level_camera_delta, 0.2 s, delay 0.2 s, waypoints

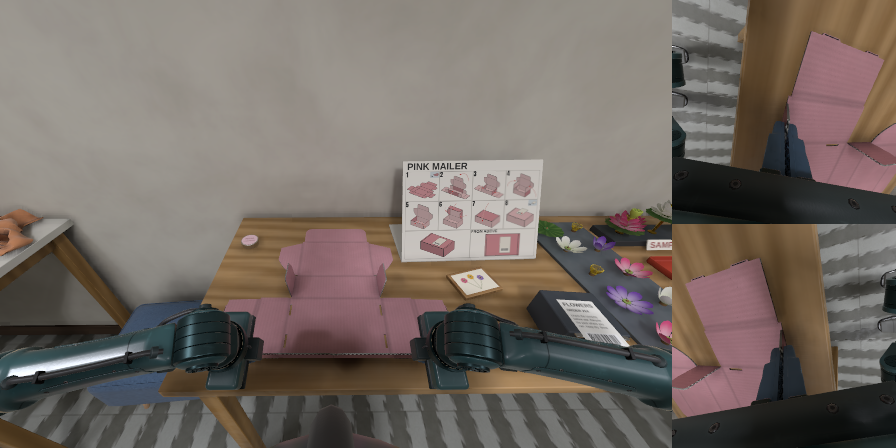R 173 504 245, 0 93 36, 1 36 -93, 2. L -170 505 245, -1 93 36, -1 -36 93, 2. Base. Camera 559, 0 60 80, 100 0 0

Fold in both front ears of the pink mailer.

R495493520500457483498 L505492520499543516498 B500500500
